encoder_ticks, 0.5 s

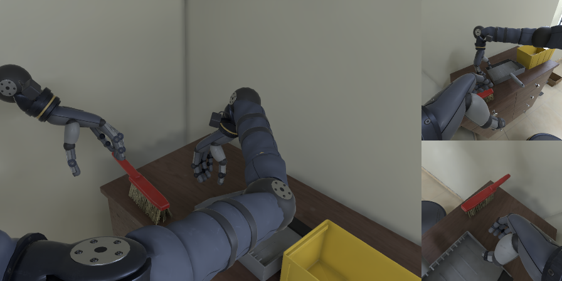R joints 69 44 -53 58 90 -94 -41, 588 -344 95, -35 -9 -93, 52 81 -27, 44, tips 15 17 124, 21 76 125, 4 77 125, -13 74 122, -28 78 110. L joints 96 23 -86 98 106 -50 25, 456 -108 233, -36 -29 -89, -57 82 -4, 80, tips 15 1 124, 21 -94 126, 4 -94 125, -13 -95 122, -27 -92 108. Torso joints 752. Camera -191 -337 694, 85 -1 -53, 1 -100 2
2839,2546,1440,2708,3072,975,1587,44,15,17,124,21,76,125,4,77,125,-13,74,122,-28,78,110,3137,2308,1070,3159,3255,1481,2336,80,15,1,124,21,-94,126,4,-94,125,-13,-95,122,-27,-92,108,752

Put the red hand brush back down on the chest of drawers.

2852,2510,1447,2763,3078,953,1446,56,15,11,124,21,82,125,4,82,125,-13,83,122,-27,85,109,3137,2308,1070,3159,3255,1481,2335,79,15,0,124,22,-94,125,4,-94,125,-13,-95,122,-28,-96,106,751
